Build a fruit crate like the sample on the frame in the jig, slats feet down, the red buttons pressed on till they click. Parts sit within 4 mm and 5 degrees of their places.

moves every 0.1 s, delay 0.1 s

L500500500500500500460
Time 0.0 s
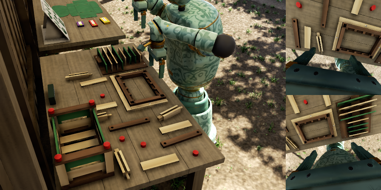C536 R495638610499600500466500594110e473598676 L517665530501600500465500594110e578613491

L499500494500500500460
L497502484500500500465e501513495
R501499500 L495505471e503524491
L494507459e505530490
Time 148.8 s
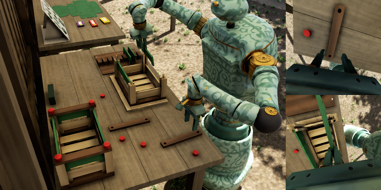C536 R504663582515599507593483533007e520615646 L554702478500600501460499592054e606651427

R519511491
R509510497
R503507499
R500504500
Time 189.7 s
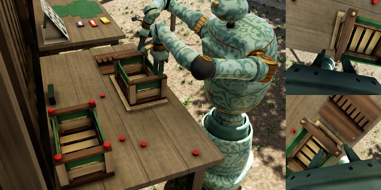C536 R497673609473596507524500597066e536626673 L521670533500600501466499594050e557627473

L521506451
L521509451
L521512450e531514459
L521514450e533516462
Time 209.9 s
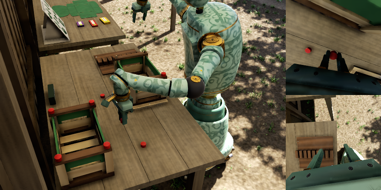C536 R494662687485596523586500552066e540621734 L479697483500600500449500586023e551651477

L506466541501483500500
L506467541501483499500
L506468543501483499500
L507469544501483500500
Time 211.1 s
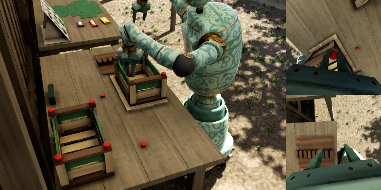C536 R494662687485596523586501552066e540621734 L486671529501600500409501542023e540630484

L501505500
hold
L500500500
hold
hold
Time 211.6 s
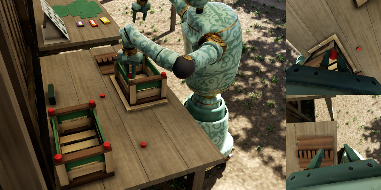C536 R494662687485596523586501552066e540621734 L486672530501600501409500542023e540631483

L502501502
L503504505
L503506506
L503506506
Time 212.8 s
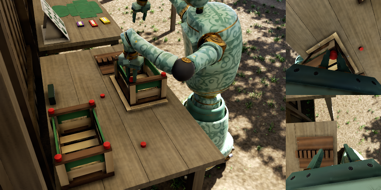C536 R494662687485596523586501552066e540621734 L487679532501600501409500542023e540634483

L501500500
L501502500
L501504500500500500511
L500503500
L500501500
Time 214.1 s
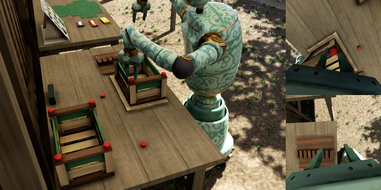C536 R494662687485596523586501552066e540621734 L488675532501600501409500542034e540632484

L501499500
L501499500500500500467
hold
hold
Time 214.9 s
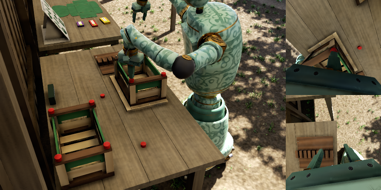C536 R494662687485596523586501552066e540621734 L488674532501600500409500542000e540632484

hold
L500502500
Le499504500
hold
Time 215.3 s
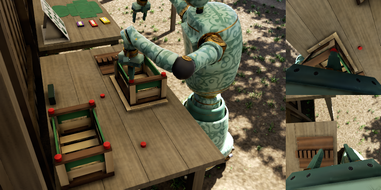C536 R494662687485596523586501552066e540621734 L488676532500600500409500542000e540633483

hold
L500506500
L500510500
L501513499
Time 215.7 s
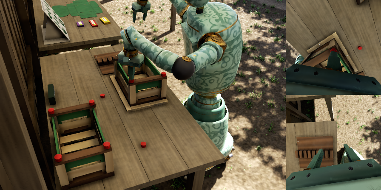C536 R494662687485596523586501552066e540621734 L488676532500600500409500542000e540633484

L500514499
hold
hold
L500504499
L500494498500500499540
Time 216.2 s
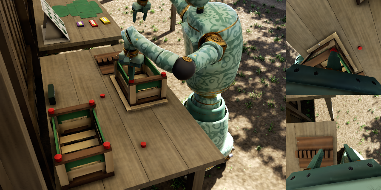C536 R494662687485596523586501552066e540621734 L488676532500600501409499542000e540634483

L501483494500501500540
L504476487500502500540
L507484472500506500516
L509497457500511500500
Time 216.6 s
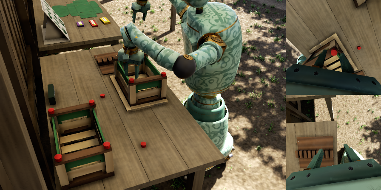C536 R494662687485596523586501552066e540621734 L488670529501600500410500543043e542630483

L510506449500514500500
L511509448500516500500
L511512449500516500500
L511515450499516500500
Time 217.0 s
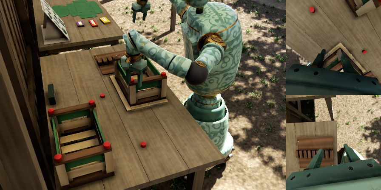C536 R494662687485596523586501552066e540621734 L492671509500600501420500560050e553635476

L511517450499516500500
L511519451499516500500
L510521452500516500500
L510524454500516500500
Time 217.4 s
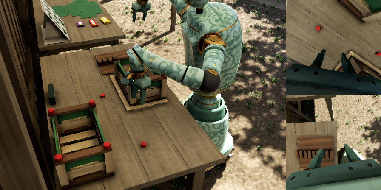C536 R494662687485596523586501552066e540621734 L496679487500600501437500577050e565641471

L509527457499516500500
L509531460499516500500
L507535469500513500500
L505538478500510501500
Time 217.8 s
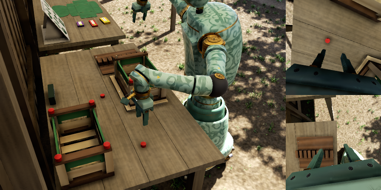C536 R494662687485596523586501552066e540621734 L499689470501600501454500589050e571644470

L502531488499506501500
L500523496
L500514501
L500508501
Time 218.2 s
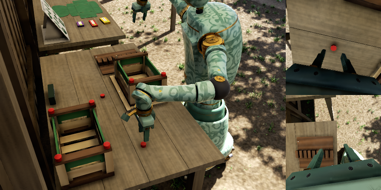C536 R494662687485596523586501552066e540621734 L501704462500600501466500594050e573647469

hold
hold
hold
hold
L500510500
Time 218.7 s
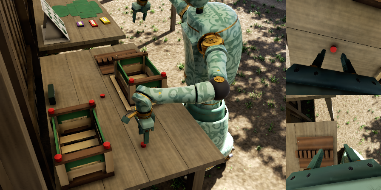C536 R494662687485596523586501552066e540621734 L501706462500600500466500594050e573648469

L499520499
L499523499
L500520500
L501514500
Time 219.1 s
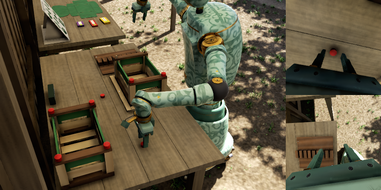C536 R494662687485596523586501552066e540621734 L500713462500600501466499594050e572649470

L501508500
L501504500
hold
hold
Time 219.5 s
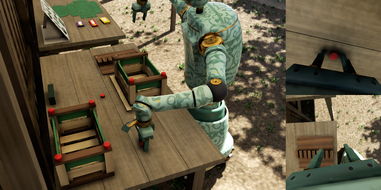C536 R494662687485596523586501552066e540621734 L501718462500600501466499594050e572650470

L500499500500500500460
L500499500500500500460
L500499501500500500460
L500499501500500500477
L500498500
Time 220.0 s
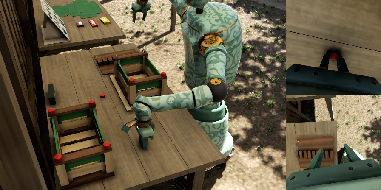C536 R494662687485596523586501552066e540621734 L501718462500600501466499594023e572650470

L501490500
L501479501
L501465504
L501456509
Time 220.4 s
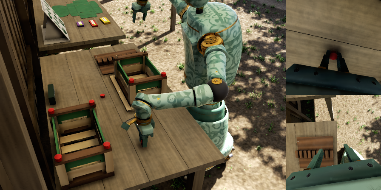C536 R494662687485596523586501552066e540621734 L501713462500600501466499594023e572649470

L501453518
L500455527
L500460536
L500465543
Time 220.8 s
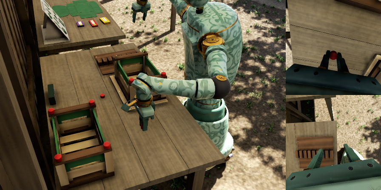C536 R494662687485596523586501552066e540621734 L501694469500600500466500594023e573646469

L500471547
L500475549
L500480551
L500482552
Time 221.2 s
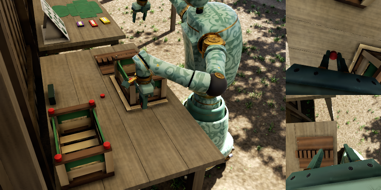C536 R494662687485596523586500552066e540621734 L501681489500600500466500594023e569643470

L500484554
L500486555
L500488555
L501489555
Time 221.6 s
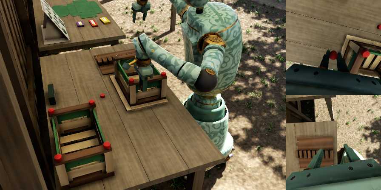C536 R494662687485596523586500552066e540621734 L501674511500600500466500594023e559640473

L501490556
L500491556
L500492555
L501493556
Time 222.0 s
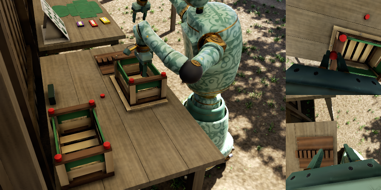C536 R494662687485596523586500552066e540621734 L501670531500600499466501594023e545634480

L501494556
L500495556
L500495556e467489538
L501496556e469492540
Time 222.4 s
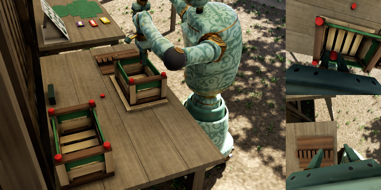C536 R494662687485596523586500552066e540621734 L502667558501600499466501594023e530626493

L501498556e472491543
L500499555e475492546
L500500556e478494547
L500501555e481497548
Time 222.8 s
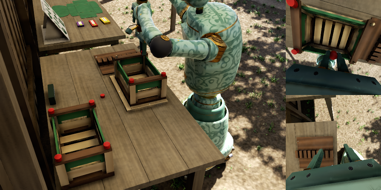C536 R494662687485596523586500552066e540621734 L502666581501600499466501594023e518622512

L501503553e485498547
L501506547e488503543
L500510534
L500514520
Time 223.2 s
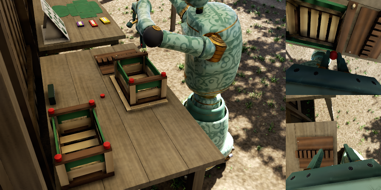C536 R494662687485596523586501552066e540621734 L502667603501600499466501594023e511621532

L500512508
L501508502
L501504500
hold
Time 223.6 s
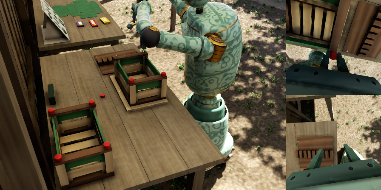C536 R494662687485596523586501552066e540621734 L502672609501600500466500594023e510624537

hold
hold
L503503501
L507506502
L507507502
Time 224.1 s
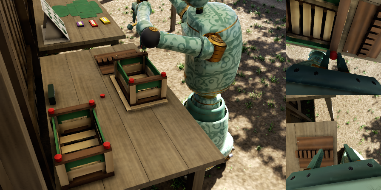C536 R494662687485596523586501552066e540621734 L503673609501600500466500594023e509625537

L505506502
L502505501
L501505500
L501506500
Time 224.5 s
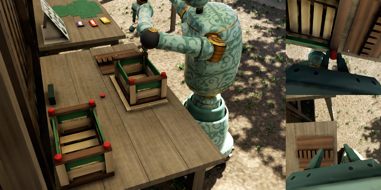C536 R494662687485596523586501552066e540621734 L505676610501600500466500594023e509626537

L501507500
L501505500
hold
hold
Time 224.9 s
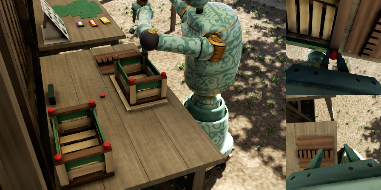C536 R494662687485596523586501552066e540621734 L505679610501600500466500594023e509628537

hold
L500502500
L500504500500500500510
L500503500
L501501500
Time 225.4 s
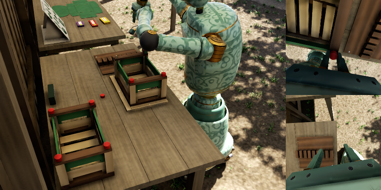C536 R494662687485596523586501552066e540621734 L505679610501600500466500594023e508629537

hold
L501498499
L500491500
L500484500
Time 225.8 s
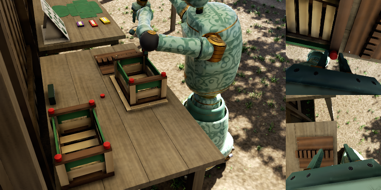C536 R494662687485596523586501552066e540621734 L505679610501600500466500594033e508629537

L501485500
L501491500e501496500
L500496500e500501499
Le499503501
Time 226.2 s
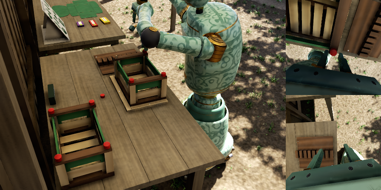C536 R494662687485596523586501552066e540621734 L505674610501600501466500594033e509625537

hold
L501500500500500500467
hold
hold
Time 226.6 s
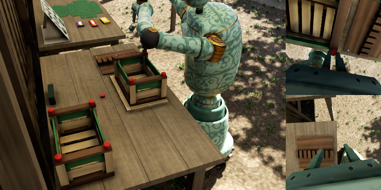C536 R494662687485596523586501552066e540621734 L505674610501600500466500594000e509626537

hold
hold
L501504500
L501507500
hold
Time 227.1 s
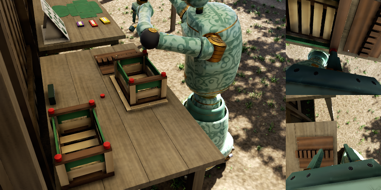C536 R494662687485596523586501552066e540621734 L505676610501600500466500594000e509626537

hold
L500507500
L500510500
L500513499
L500515499
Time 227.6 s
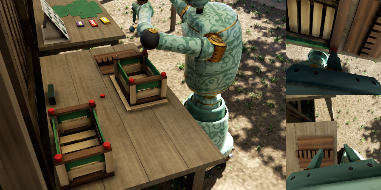C536 R494662687485596523586501552066e540621734 L505676610501600501466500594000e509627537

hold
hold
Le500501499
Le503488501
